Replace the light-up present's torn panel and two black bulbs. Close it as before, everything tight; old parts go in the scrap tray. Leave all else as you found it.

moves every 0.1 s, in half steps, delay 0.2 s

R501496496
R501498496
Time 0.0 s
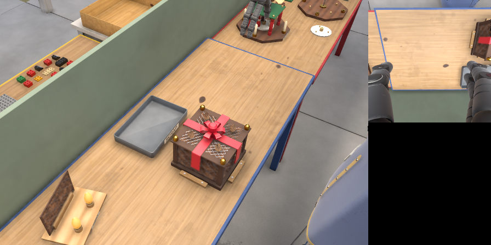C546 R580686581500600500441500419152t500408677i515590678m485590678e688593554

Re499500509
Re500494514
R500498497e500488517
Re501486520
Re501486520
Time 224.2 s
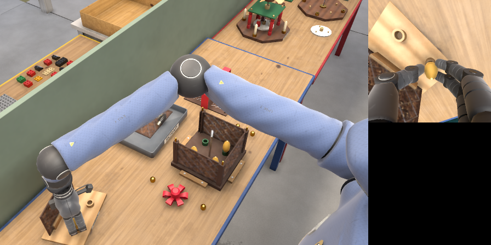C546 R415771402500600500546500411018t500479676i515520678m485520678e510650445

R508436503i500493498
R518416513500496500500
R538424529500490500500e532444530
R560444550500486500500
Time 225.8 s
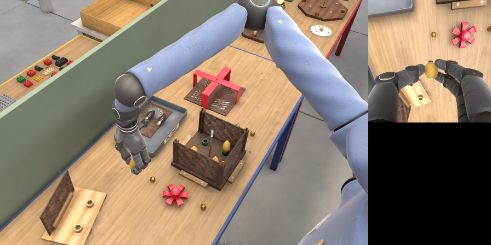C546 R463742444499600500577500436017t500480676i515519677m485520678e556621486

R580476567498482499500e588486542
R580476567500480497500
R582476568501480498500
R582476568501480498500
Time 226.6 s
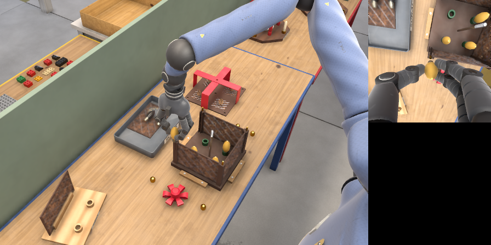C546 R498733474499600500591501459017t500480676i515519677m485520678e596615503

R580476567501480498500e593502517
R580476567501482498500e588506513
R574494562501484498500e580514515
R565526553501484498500e563528518
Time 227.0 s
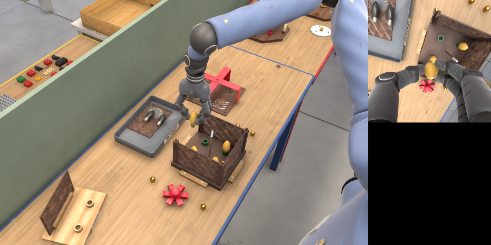C546 R516728489499600500596501473017t500480676i515519677m485520678e617614508

R547562538501488498500e537540521
R521588515e504548522
R504600501e482552522
R500598497e479550519
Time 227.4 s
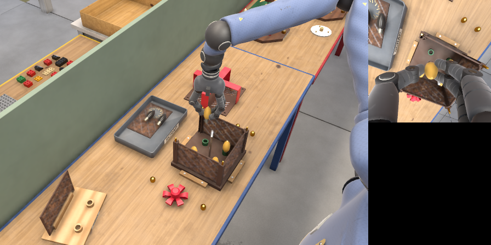C546 R528736499500600500599500483017t500480676i515519677m485520678e631618511

R501584496e488554521
R502560497e497562522
R502534497e506552519
hold
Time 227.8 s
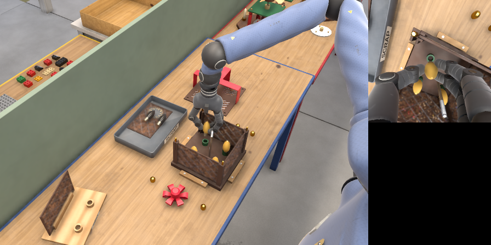C546 R528757499501600500599499483017t500480676i515519677m485520678e627629515

hold
hold
hold
hold
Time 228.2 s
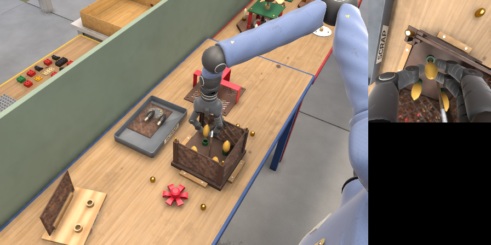C546 R528760499500600500599500483017t500480676i515519677m485520678e627635517

R501498498
R501502498
R501506498
R501508498
R502510501
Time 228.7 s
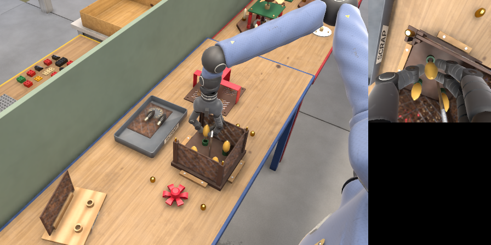C546 R528760499500600500598500483017t500480676i515519677m485520678e627635517

R502510501
R501508498
R501508498
R501508498
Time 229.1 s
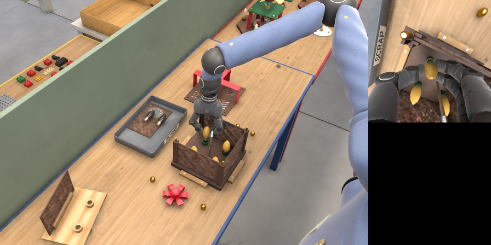C546 R528763500500600500598500483017t500480676i515519677m485520678e627636518

R500508497
R500508497
R501508498
R501508498
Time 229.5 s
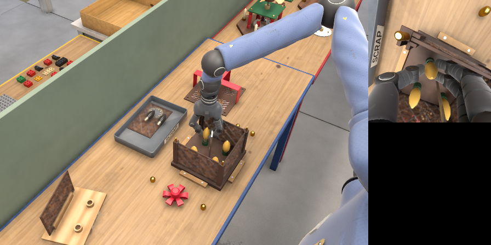C546 R528765500500600500599500483017t500480676i515519677m485520678e626638518

R501508496
hold
R500496497
R501498498
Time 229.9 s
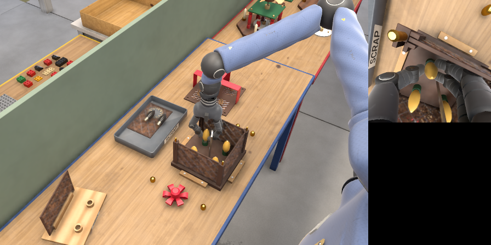C546 R528767500500600500598500483017t500480676i515519677m485520677e626639518

hold
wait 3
R501498498500504500500
R500498497500522500500
R501498496500544500500
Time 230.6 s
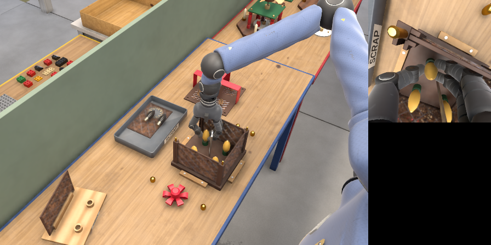C546 R528767500500600500598500482017t500480676i515519677m485520677e626639518

R501500496500554500500
R500500497500554500500e500512503
R501498496500556500500
R501498496500552500500
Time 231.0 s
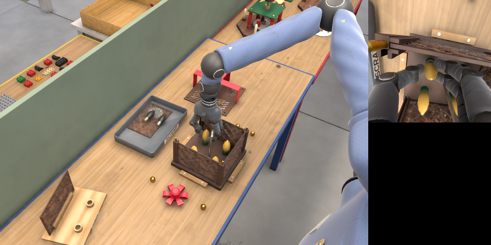C546 R528767500500600500586500449017t500480676i515519677m485520677e627641519

R501500496500534500500
Ri500495499m500494499
R499498494
hold
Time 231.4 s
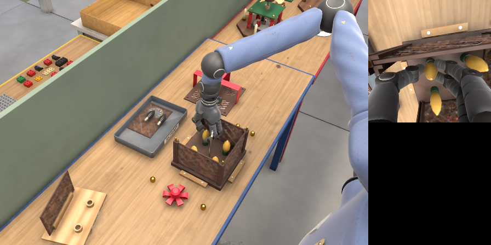C546 R528768500500600500571500429017t500480676i515518677m485520678e627643520

R500498497
hold
hold
hold
R500496497
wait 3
R500498497
Rt500504498i500498499m500497499
R499500494t500499500i500501500m500501500
Rt500498500i500502500m500502500
Rt500497500i500503500m500503500
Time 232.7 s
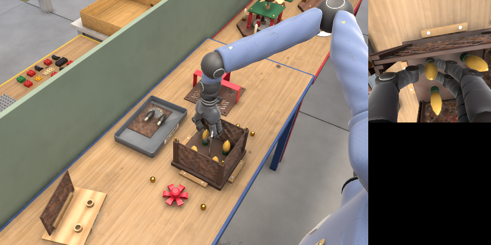C546 R528767500500600500571500429018t500479676i515519678m485520678e627643520

Rt500497500i500503500m500504500
R500496497500496500500m500503500
R500496497500466500500i500502500
R500496497500440500500t500499500
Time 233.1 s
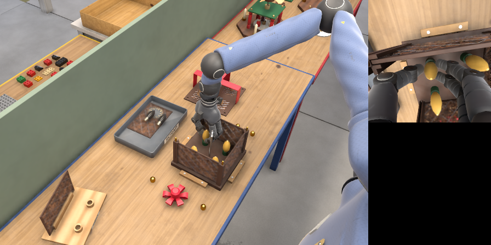C546 R528768500500600500571500429024t500476676i515522678m485523678e627643520

R493494500502454501500
R488490499502482501500
R489492488e485494497
R495494472
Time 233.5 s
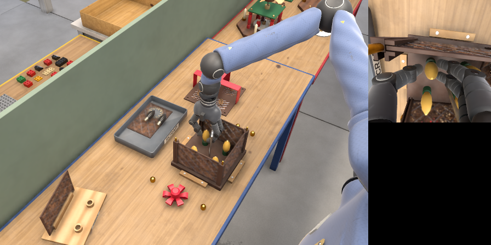C546 R527767500500600500589500454028t500474676i515525678m485525678e626642519

R507496469500502500500
R519496479i500495499
R518498498i500497500
R511498515i500499500
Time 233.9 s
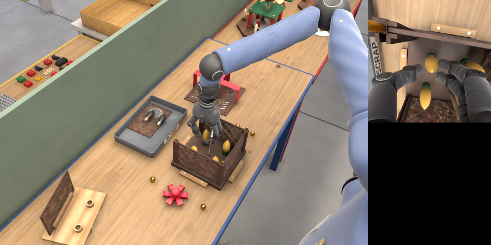C546 R527767496500600501589500454029t500474676i515526678m485525678e625641519

R508498520i500501500
R511498520
R516498516
R517498514t500503500
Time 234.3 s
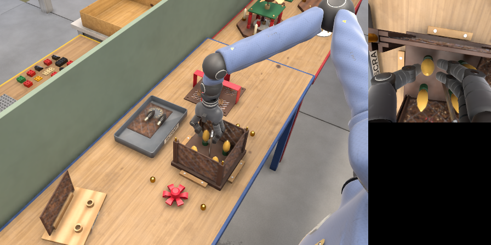C546 R529767498500600500589500454029t500472677i515524678m485525678e628641519

R502498514
R485498511t500504499e486498500
R473496496t500502499e468494497
R472496480t500499500
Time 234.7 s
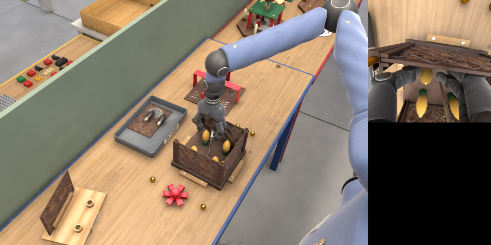C546 R531767502500600500589500454028t500474677i515525678m485525678e629642519

R479498468m500496499
R493498465
R510498468
R521498478i500496500
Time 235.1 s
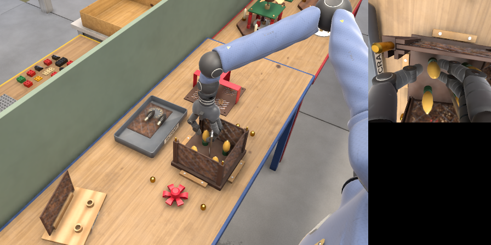C546 R526767499500600500589500454030t500474677i515528678m485525678e624641519

R517498497i500498500
R510498514
R508498520t500502499
R511498520t500503499
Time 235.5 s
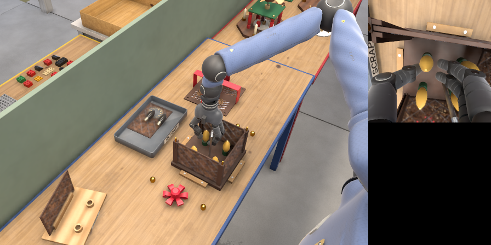C546 R529767496500600500589500454030t500472677i515524678m485524678e627641519

R517498517e519502501
R517496514t500504499
R502496514
R483496510
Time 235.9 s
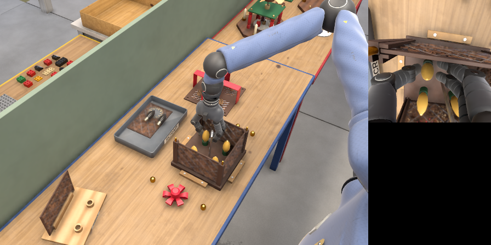C546 R531767501500600500589500454030t500472677i515524678m485524678e631642519

R472498498
R472498480t500499500
R480498469
R491500464
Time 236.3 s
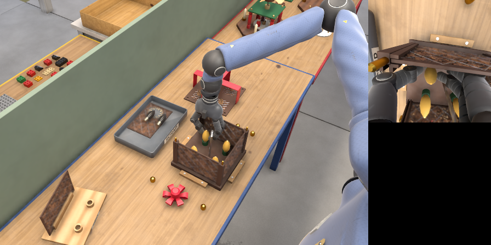C546 R529767502500600500589500454028t500475676i515524678m485527679e628642519

R509498467
R521498478i500497499e514500500
R518496498
R510496514
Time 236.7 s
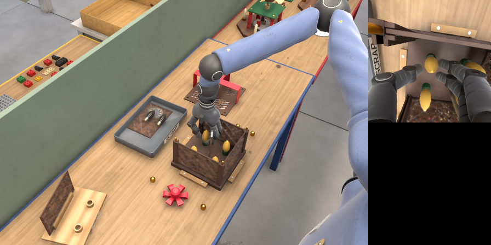C546 R527767496500600500589500454028t500474676i515525678m485524678e626641519

R509498521t500502500
R511498520t500503500
R516498516
R517498514t500504499
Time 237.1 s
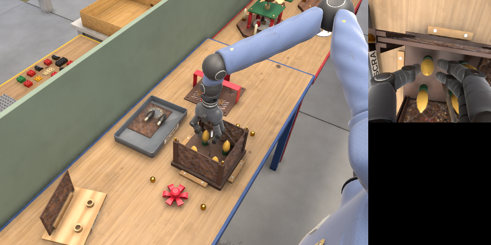C546 R529767499500600500589500454030t500471677i515524678m485524678e629641519

R502498514
R483496510t500505498
R471496496t500503499
R473498483t500499500
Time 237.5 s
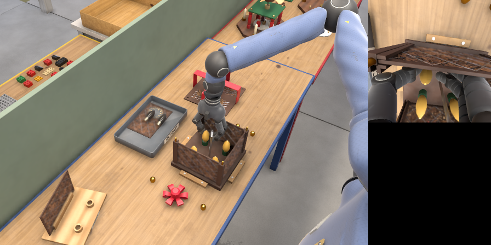C546 R531767502500600500589500454027t500474677i515524678m485524678e629642519

R484498484
hold
Rm500496499
Rm500495499
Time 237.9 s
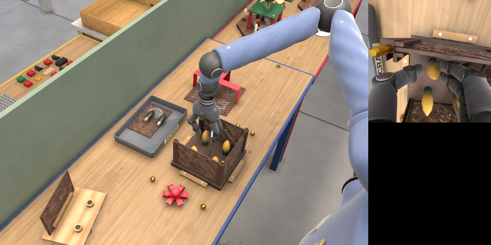C546 R527767501500600500589500454029t500475676i515525678m485527679e625642519

R497496493
R495496482m500495499
R496496470i500499500m500495499e491496499
R507496469m500498500
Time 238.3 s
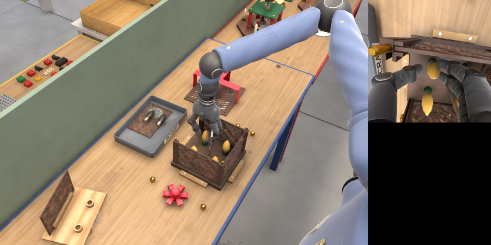C546 R527767501500600500589500454029t500474676i515525678m485526679e625642519

R518496478i500496499m500501500
R518498498m500502500
R510498514i500499500m500502500
R508498520i500501500
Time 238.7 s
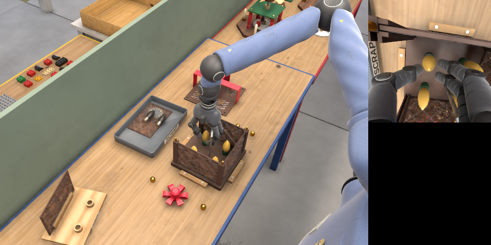C546 R528767496500600501589500454028t500473676i515524678m485523678e626641519

R512498518t500502500
R516498516
R517496514t500503500
R502496514t500504499
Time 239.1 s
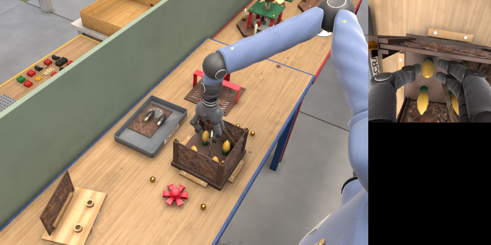C546 R530767499500600500589500454030t500472677i515524678m485524678e629642519

R483496510t500504499
R471498496
R473498483t500499500e468496497
R483498483
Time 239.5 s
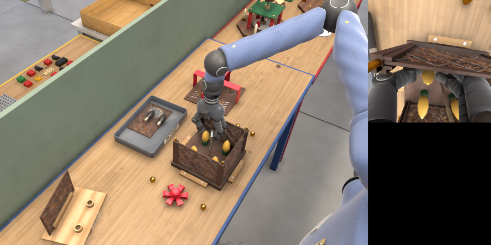C546 R530767503500600500589500454027t500475677i515525678m485524678e629642520

hold
Ri500499500m500495499
Rm500495499
R499496494i500498500m500495499
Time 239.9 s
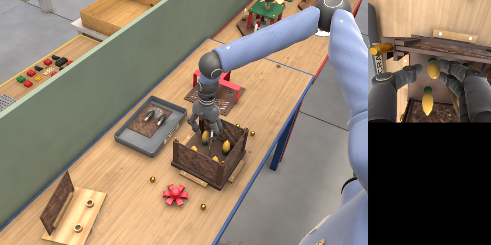C546 R527767501500600500589500454030t500474677i515526678m485527679e625641519

R495498482m500495499
R496498470m500495499
R507498469i500496499m500498499
R518498478m500501500
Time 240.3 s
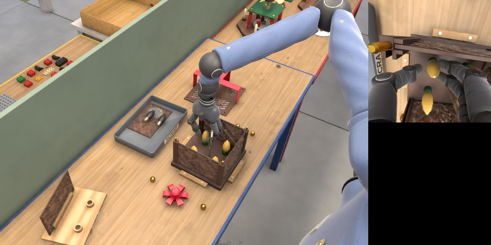C546 R526767500500600500589500454029t500474677i515527679m485524678e625641519

R518496498m500502500
R512496514i500501500m500502501
R508498520
R511498520t500503499
